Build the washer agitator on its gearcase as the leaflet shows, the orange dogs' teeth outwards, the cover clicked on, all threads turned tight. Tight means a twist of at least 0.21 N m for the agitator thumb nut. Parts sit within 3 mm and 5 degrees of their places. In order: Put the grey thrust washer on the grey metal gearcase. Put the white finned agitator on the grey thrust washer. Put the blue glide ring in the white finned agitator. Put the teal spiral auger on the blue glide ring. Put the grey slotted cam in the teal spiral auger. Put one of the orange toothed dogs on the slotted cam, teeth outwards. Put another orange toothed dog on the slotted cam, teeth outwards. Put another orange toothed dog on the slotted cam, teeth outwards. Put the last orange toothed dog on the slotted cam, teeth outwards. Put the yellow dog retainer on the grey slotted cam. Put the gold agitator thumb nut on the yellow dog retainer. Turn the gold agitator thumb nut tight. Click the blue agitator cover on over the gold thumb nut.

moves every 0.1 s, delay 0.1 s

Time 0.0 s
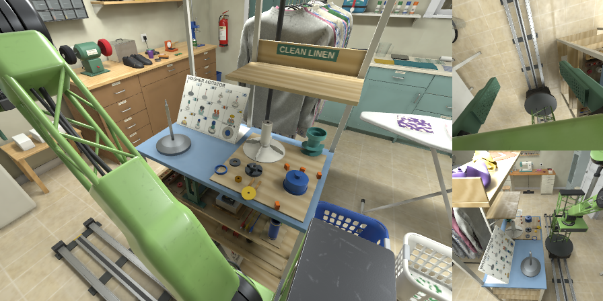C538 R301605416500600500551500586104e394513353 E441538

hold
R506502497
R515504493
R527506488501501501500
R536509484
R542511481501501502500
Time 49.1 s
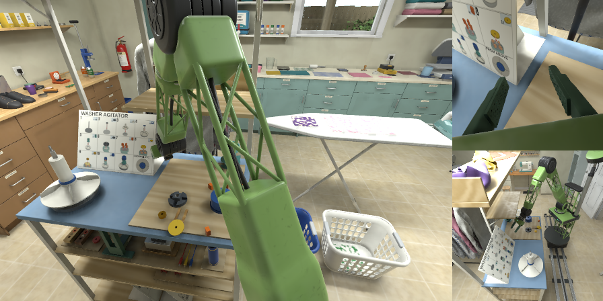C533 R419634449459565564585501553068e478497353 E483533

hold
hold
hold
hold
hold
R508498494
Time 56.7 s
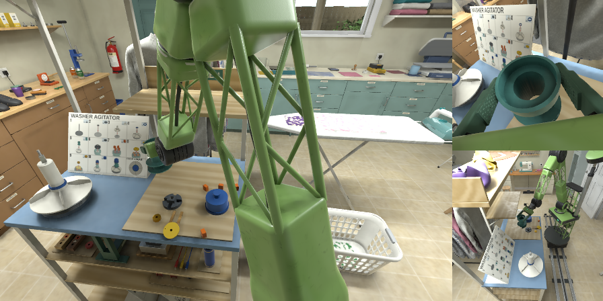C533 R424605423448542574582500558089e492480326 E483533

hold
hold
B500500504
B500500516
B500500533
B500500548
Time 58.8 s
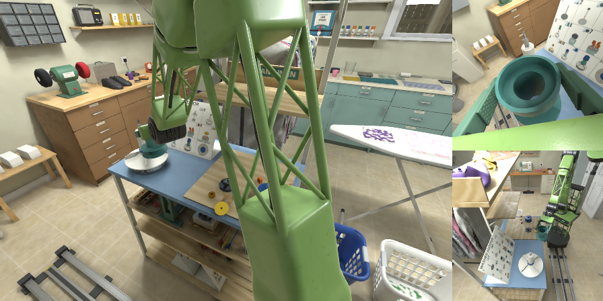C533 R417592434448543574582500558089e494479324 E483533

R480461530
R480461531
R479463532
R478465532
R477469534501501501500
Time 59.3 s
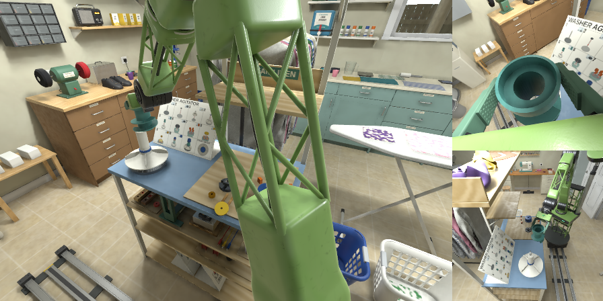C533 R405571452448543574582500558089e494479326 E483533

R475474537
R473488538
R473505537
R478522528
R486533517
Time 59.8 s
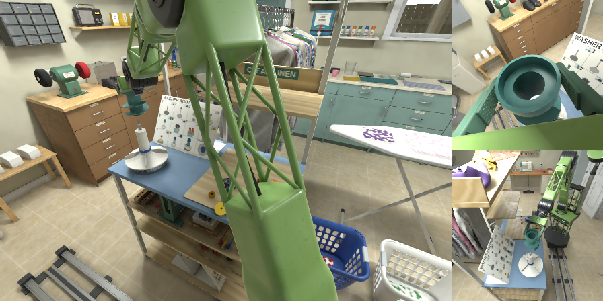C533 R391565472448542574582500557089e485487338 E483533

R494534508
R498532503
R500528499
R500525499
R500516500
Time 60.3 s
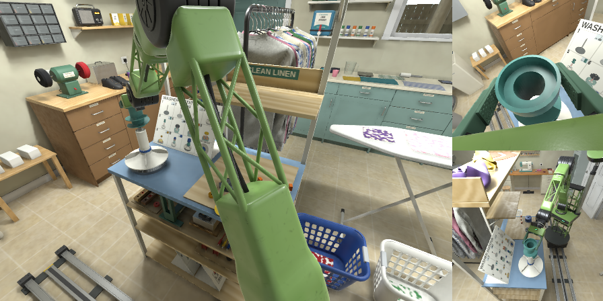C533 R389583475448542575582500557089e478494347 E483533

R501507500
R501502499
hold
hold
hold
R500504500
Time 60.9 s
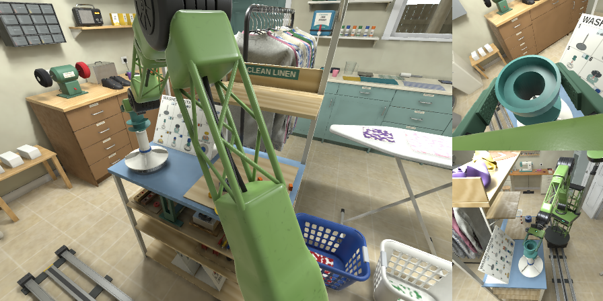C533 R389586475448542575582500557089e477495349 E483533

R499511500
R499520500
R500526500
R500532500
R500536500
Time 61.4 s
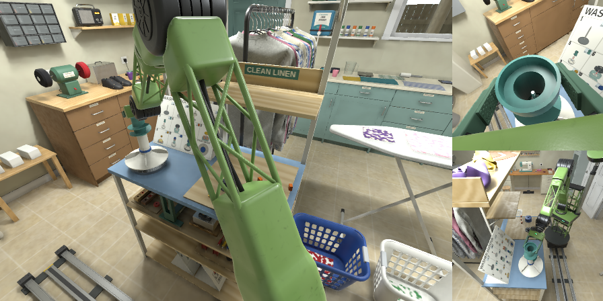C533 R389594475448542575582500557089e474498352 E483533

R500535500
R501531500
R500523500
R500514500
R500507499
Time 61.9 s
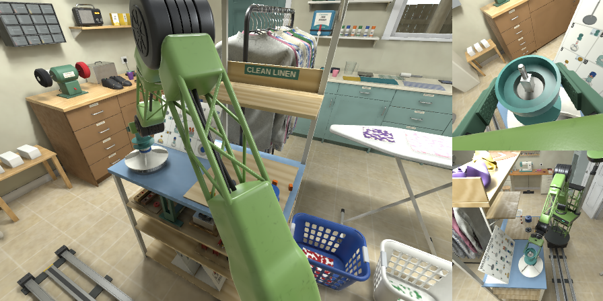C533 R389611475448542575582500557089e469504359 E483533

R500504500
hold
R500500500
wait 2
R500500500500499500515
hold
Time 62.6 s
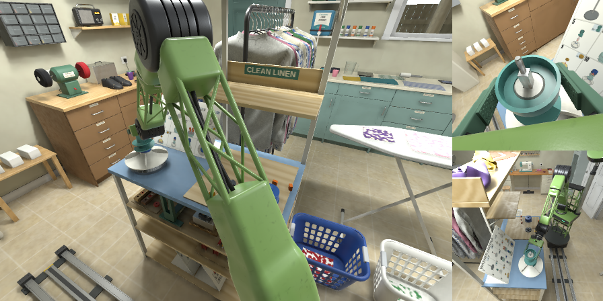C533 R389614475448542575582500557089e469505361 E483533

hold
R500500499
R501498499
R504492494
R508485489
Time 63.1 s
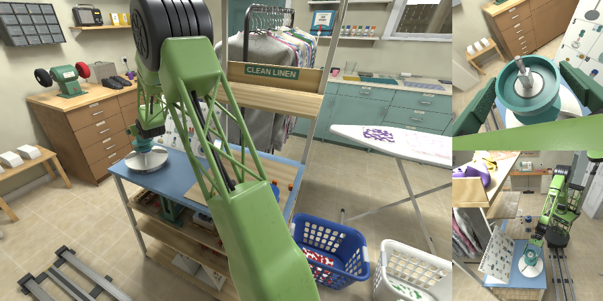C533 R389613475447542574582500558104e469505361 E483533

R512480485500501500500
R516481482499501500496
R524487478496502499500
R534495476492504499492
R542504475488506499500
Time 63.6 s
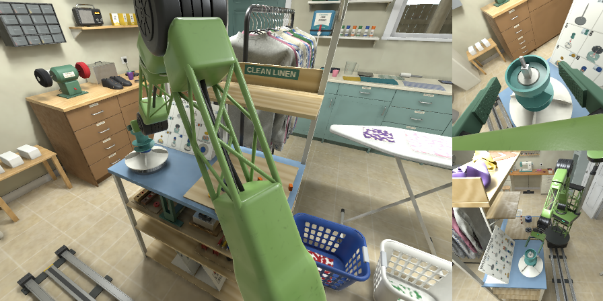C533 R397605466449544574583501556100e476496351 E483533

R547511475485507499495
R549516475484508498500
R550518476484510498494
R550520478483511498500
R550522479482511498493
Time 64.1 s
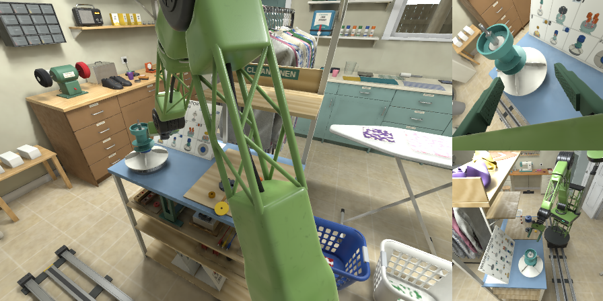C533 R422610452460563567590512542083e489487341 E483533

R551524480481513498500
R552525481479515498493
R552526483479517498500
R552528484479517498494
R551530486480517497500
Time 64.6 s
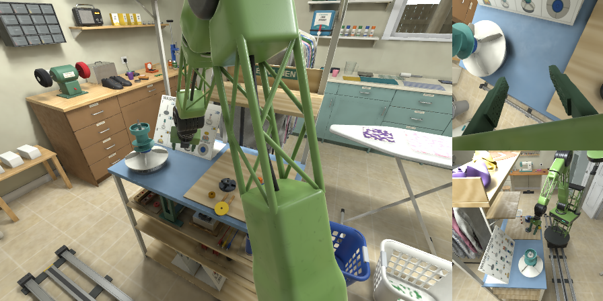C533 R450623441477585548597520512069e498484340 E483533

R550530487480518496491
R550530486479519496500
R549529486479519496494
R548529487482517495500
R546527488486514495500
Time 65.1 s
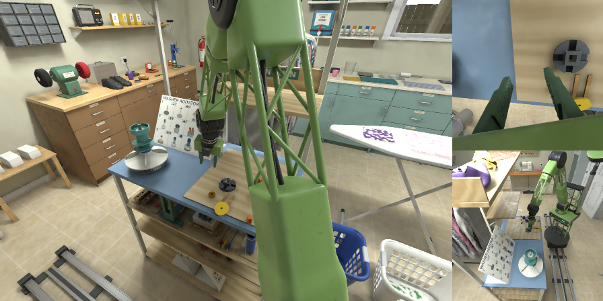C533 R477639432493598518595512472050e505488351 E483533

R539523490489511497500
R530518492492508498500
R517510495496504498500
R507504498
hold
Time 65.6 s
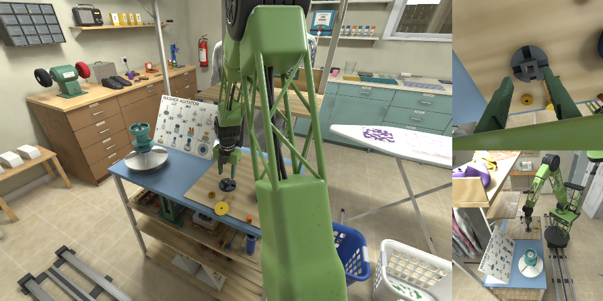C533 R495650427500600500589500454050e511493361 E483533

hold
hold
R500507500
R501515500500500500494
R501519500
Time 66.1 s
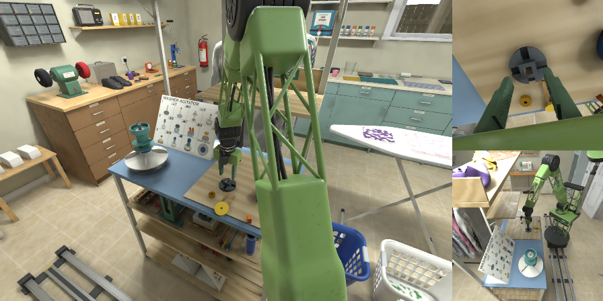C533 R496651427500600500589500454050e511494362 E483533

R500519500500500500495
R500517500
R500513500
R500507500
R500503500
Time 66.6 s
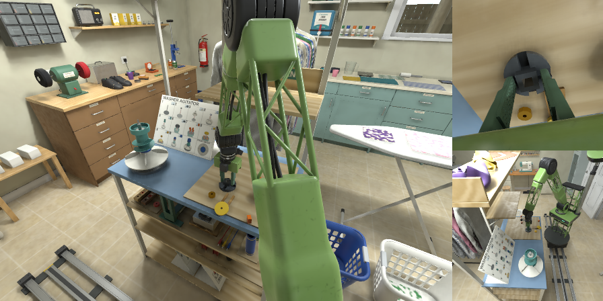C533 R496661427500600500589500454041e509498369 E483533

hold
R500500500500500500460
R500500500
hold
hold
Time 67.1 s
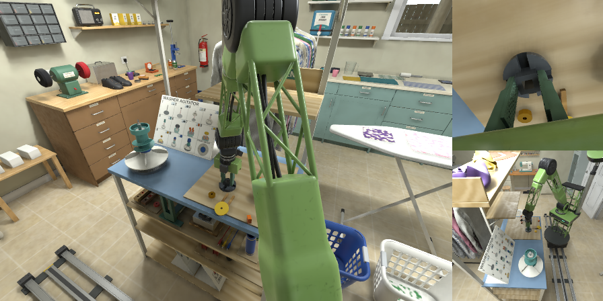C533 R496661427500600500589500454031e509499369 E483533

hold
hold
hold
hold
R500490500
R498479502
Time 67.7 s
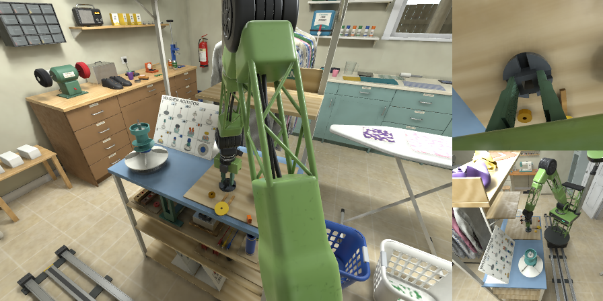C533 R496661427500600500589500454030e509499369 E483533

R489471507500498500500
R478468514500496500500
R470467518500494500500
R466469521500493500500
R463472522500492500500
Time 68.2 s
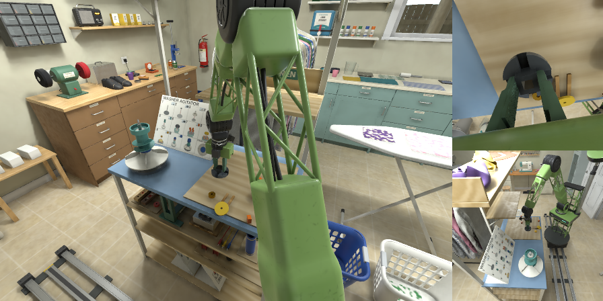C533 R486644434500600500592500460030e507494361 E483533

R462472522500492500500
R461472522501492501500
R461474522500491501500
R461475521500489500500
R459476522500487500500
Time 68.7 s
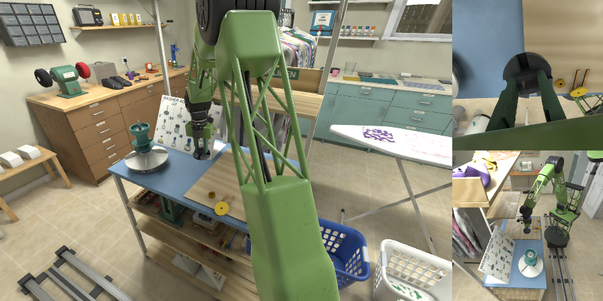C533 R464629446500600500597500476030e498495360 E483533

R459476521500487500500
R459476521501487501500
R458477521501487501500
R458478521500488500500
R458479521500488500500
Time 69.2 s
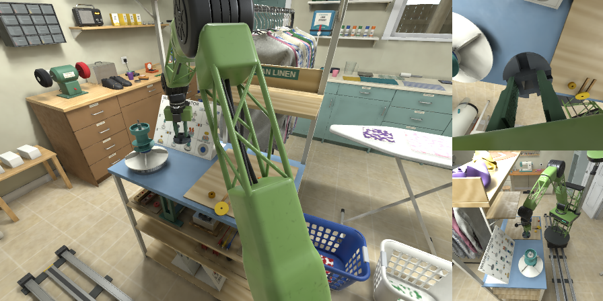C533 R441615458500600501600500501030e488500363 E483533

R458479521500487500500
R458478520500487500500
R457479520500488500500
R457478519500492501500
R458480518500496501500
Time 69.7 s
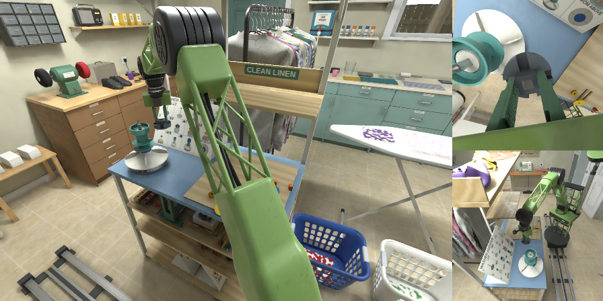C533 R418603469500600500597499524030e475510371 E483533

R464484515501497500500
R472488510501497500500
R484492505
R495497503
hold
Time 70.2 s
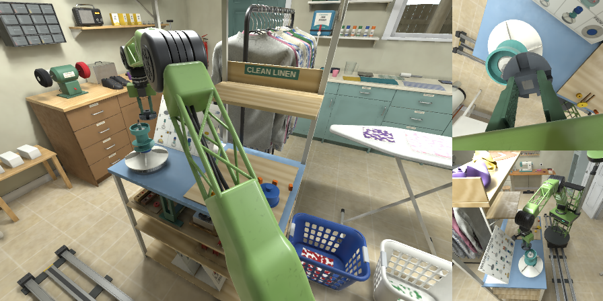C533 R403596475500600501596500529030e464520377 E483533

R500500500
hold
hold
R490500498
R480500495
R474503493
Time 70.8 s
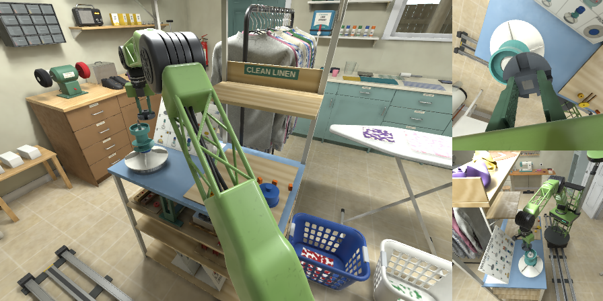C533 R400596474500600501596500528030e463521377 E483533

R475506493
R483513496
R493518498
R499512500
R500504500
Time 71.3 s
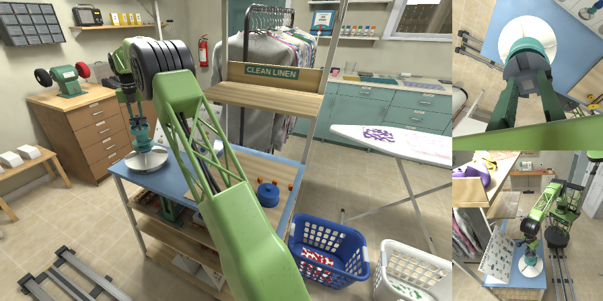C533 R391602472500600501596500529030e457525377 E483533

hold
R500500500
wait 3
R500501500
R500503499
R500504499
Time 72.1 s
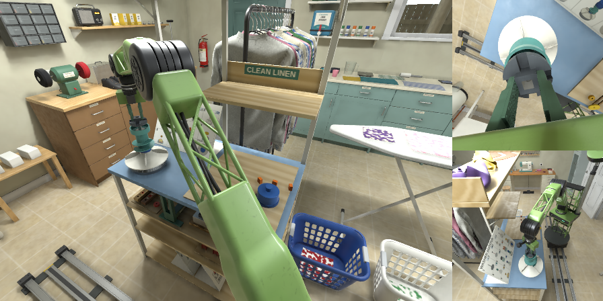C533 R391603472500600501596500529030e457525377 E483533

R500504500
R500505501
R500506500
R500506500
R500505500
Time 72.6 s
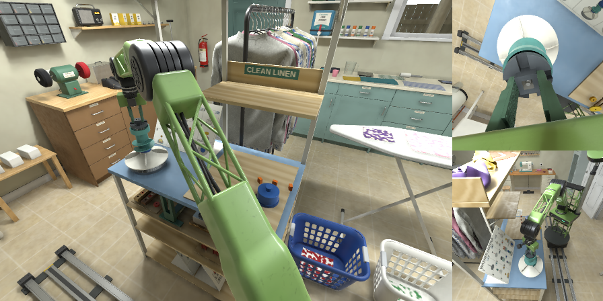C533 R391606472500600501596500529030e457525377 E483533

R500505500
R500505500500499500500
R500506500
R500506500
R500505500
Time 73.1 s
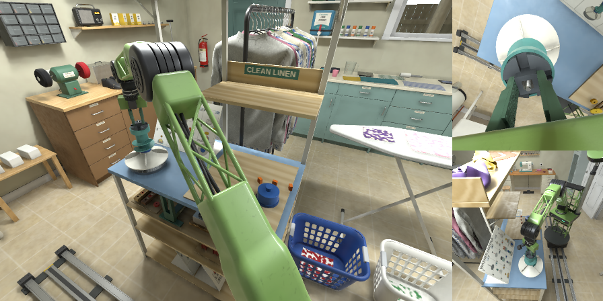C533 R391609472500600501596500529030e457526378 E483533

R500505500500499500500
R500505500
R500503500
hold
hold
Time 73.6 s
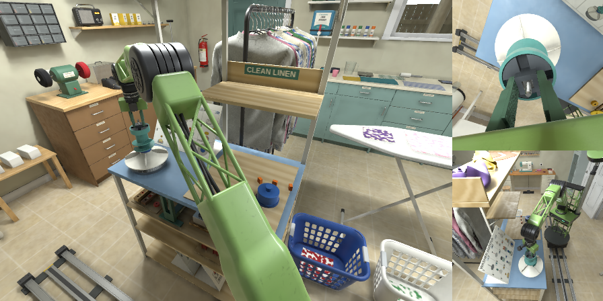C533 R391611472500600501595500530030e456526378 E483533

R500500500500500500510
hold
hold
hold
R500499500
R500490500
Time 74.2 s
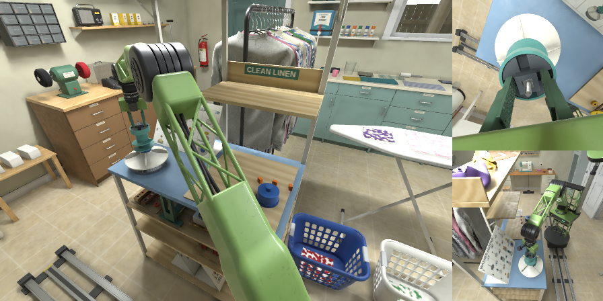C533 R391611472500600501595500530040e456526378 E483533

R502480500
R510475497
R520477495501500500500
R535486491502499501500
R546499488502499501500
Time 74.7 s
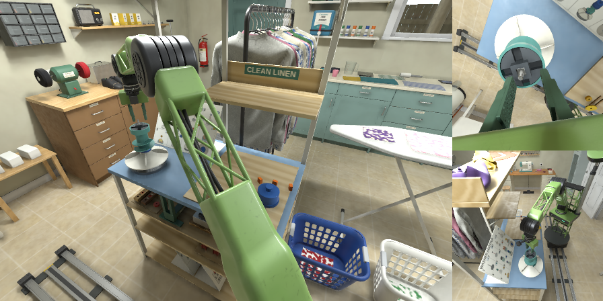C533 R396602471500600502595500530040e460521375 E483533

R552505487502499501500
R550508486502499501497
R550509485502499500500
R550511485502499500500
R549513485502499501500
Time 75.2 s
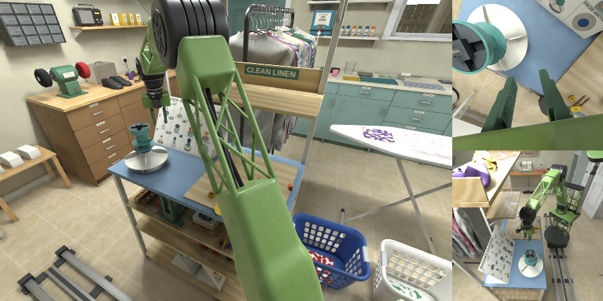C533 R425605462498600506595500533037e481501363 E483533

R548515485502499501500
R547517484502499501500
R547518484503499501500
R546519484504498501497
R545520483504498501500
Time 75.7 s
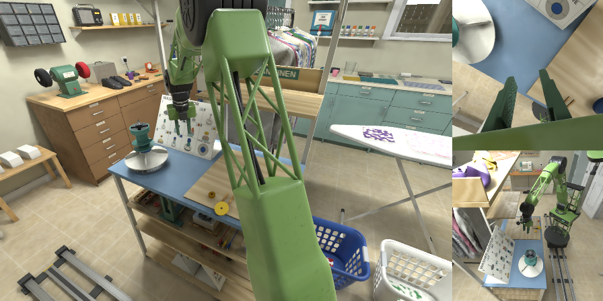C533 R449613455495599511594501534037e493493356 E483533

R545522483504498501500
R544522483503498501500
R544523483503499501500
R543525483503499501500
R543525484503498501500
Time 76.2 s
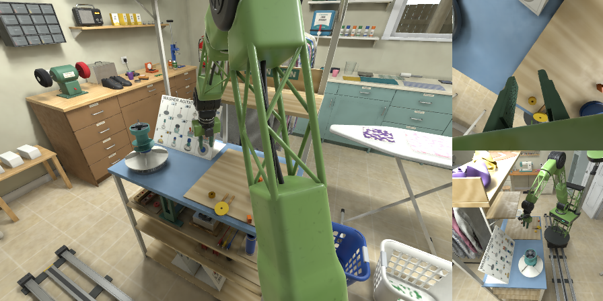C533 R474626445492598518593501538034e506488351 E483533

R544524485504498501497
R545524485504499501500
R545523486504499501500
R545524489503498501500
R546523490502499501500
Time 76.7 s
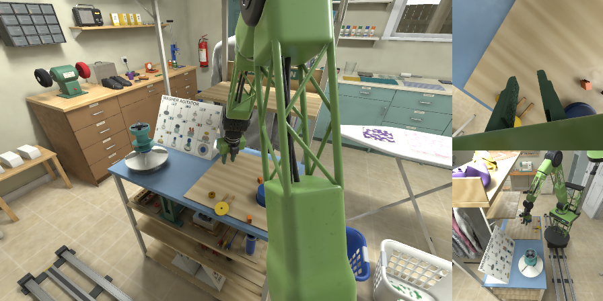C533 R501640436488596526591500541031e520487353 E483533

R543520494
R539517497502499500500
R535515500
R533512503
R525508505
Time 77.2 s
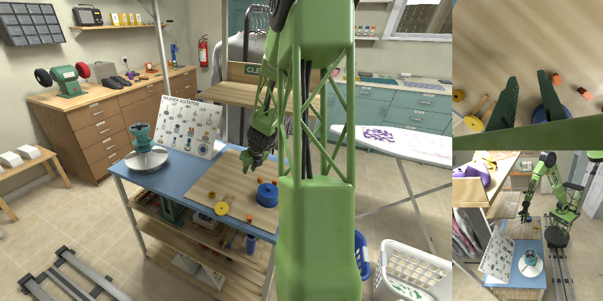C533 R521650434487595528591500542031e530490358 E483533

R513504504
hold
R500500500
hold
hold
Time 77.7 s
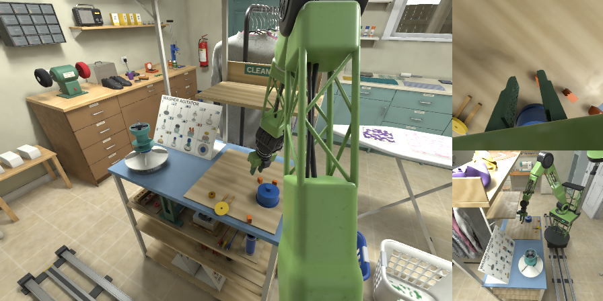C533 R528652436487595528591500542031e534491360 E483533

hold
B500500498
B500500492
B500500488
B500500491
R500500500
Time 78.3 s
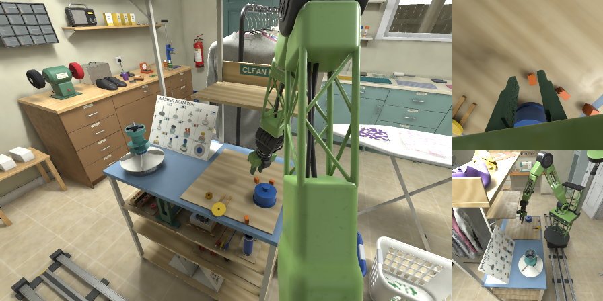C533 R528652436487595528591500542031e534491360 E483533

hold
hold
hold
R500507500500499500500
R500515499500498500495
R501519499500498500500
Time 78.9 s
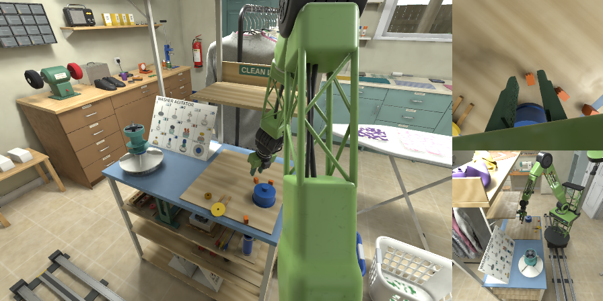C533 R528654436487595528590500543031e535492361 E483533

R501517500500499500493
R500515500
R500513500
R500507499
hold
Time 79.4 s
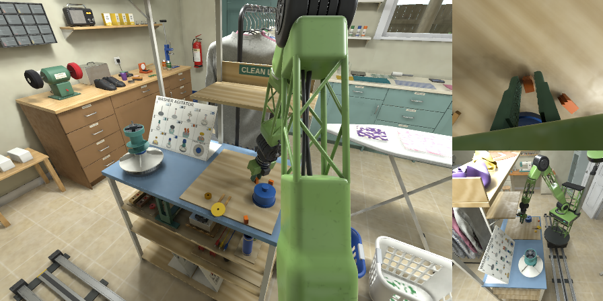C533 R528662435487595528590500544023e535497369 E483533

R500500500
R500500500500500500477
R500500500
hold
hold
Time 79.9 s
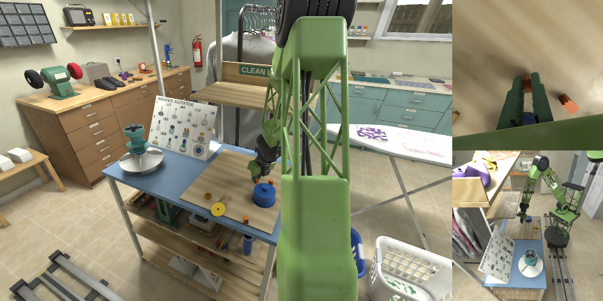C533 R528662435487595528590500544013e535497369 E483533

hold
hold
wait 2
R499490500
R497479499
R485472495
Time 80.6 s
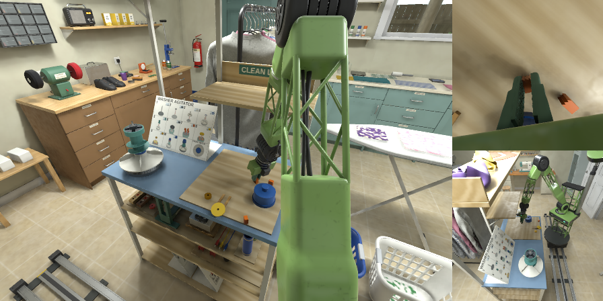C533 R528659435486595528590500544013e535494365 E483533

R472472494
R461472493500501500500
R456474495
R453475498
R453475501
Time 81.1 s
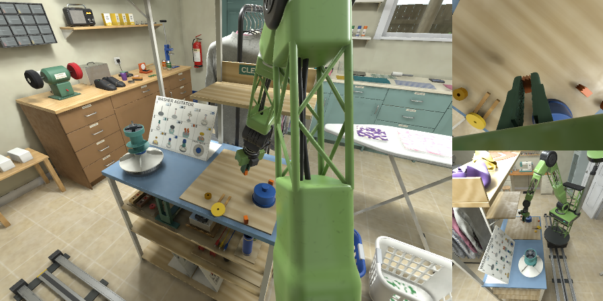C533 R512646432487595528590499544013e525487354 E483533

R454475503500501500500
R454476507
R454477510500501501500
R454478513500501501500
R454478515500501500500
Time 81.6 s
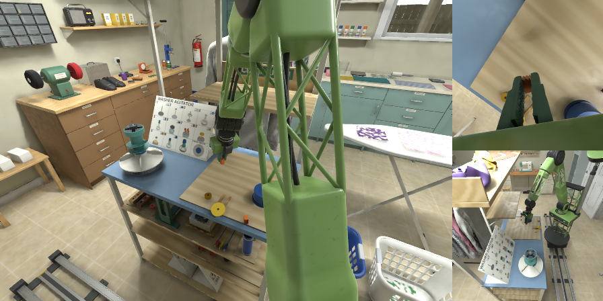C533 R486632435488595528591499542013e513484345 E483533

R455478516500502500500
R456479518
R456480520500501501500
R456481522500501501500
R457481524501501500500
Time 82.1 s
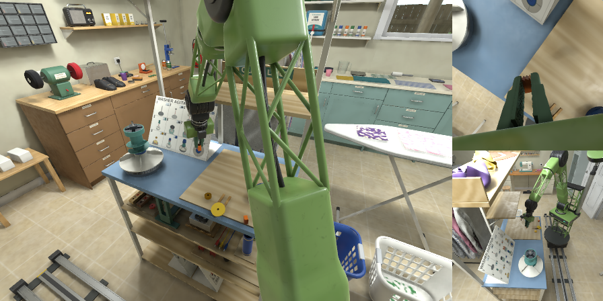C533 R461620445488595528592500540013e502485345 E483533

R457482525501502500500
R457482525
R458482525500501501500
R458483525500501501500
R457484525
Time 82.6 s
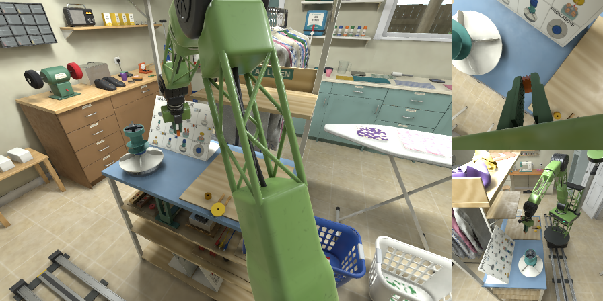C533 R435609460489595528593500537013e488493353 E483533

R455485525501502500500
R455486524501503500500
R454488522
R453490520500501501500
R451493517
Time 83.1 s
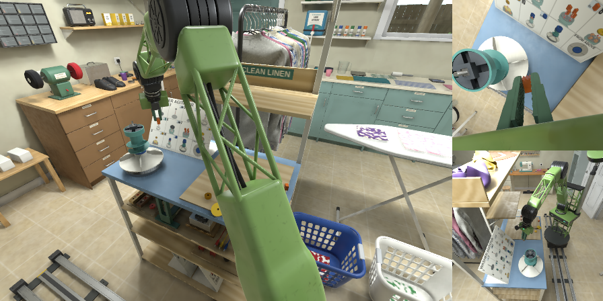C533 R410601472490595529594500534013e473505363 E483533

R450497514
R451502509501500500500
R459508503
R470510497
R484506497
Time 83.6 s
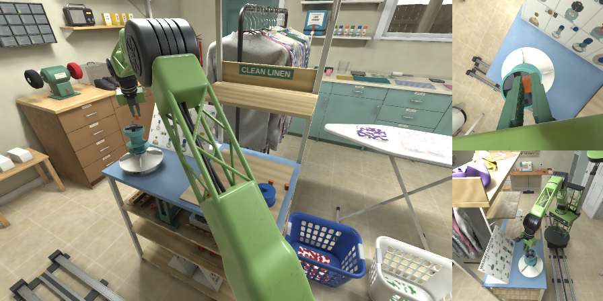C533 R387601477490595529594499533013e460516368 E483533

R493503498
hold
hold
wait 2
R501501500
R501503500
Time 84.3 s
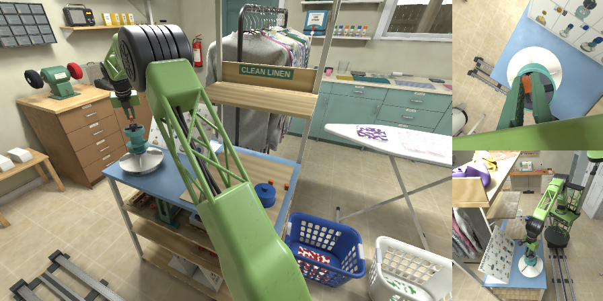C533 R382603476490595529594500534013e457517368 E483533

R501504500
R500505500
R500506500
R500506500
R500505500
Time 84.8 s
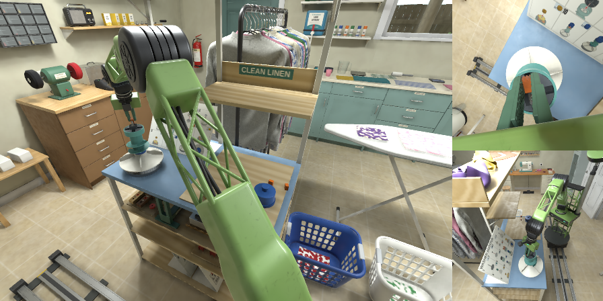C533 R383606476490595529594500534013e457518369 E483533

R500505500
R500506500
R500506500
R500506500
R500506500
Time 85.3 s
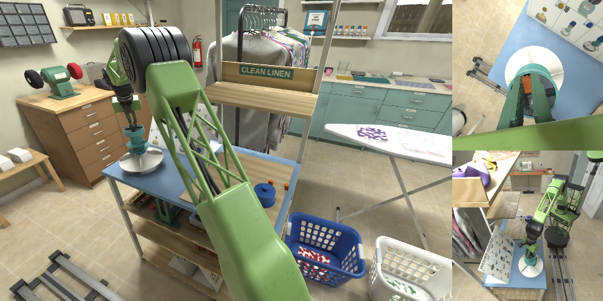C533 R383609476490595529594500534013e457518369 E483533

R500506500
R500505500
R500503500
hold
hold
